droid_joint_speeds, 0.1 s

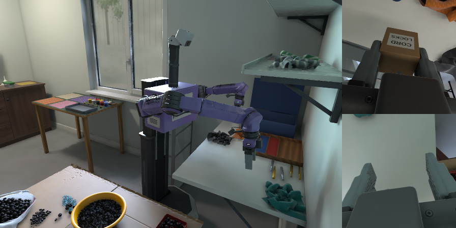R joints 114 20 59 72 -42 -84 56, 620 -112 142, 14 3 -99, 20 -98 0, 75. L joints 110 124 82 123 -33 -144 83, 242 521 127, -12 -7 -99, 43 -90 1, 51. Torso joints 691. Base. Camera 887 -968 651, -62 71 -33, 75 67 2

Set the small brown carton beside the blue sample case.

[0.01, 0.00, 0.00, 0.00, 0.02, -0.02, 0.00, 0.20, -0.09, 0.13, 0.09, -0.46, -0.25, 0.07, -0.68, 0.48, -0.009, 0.000, 0.000, 0.00]
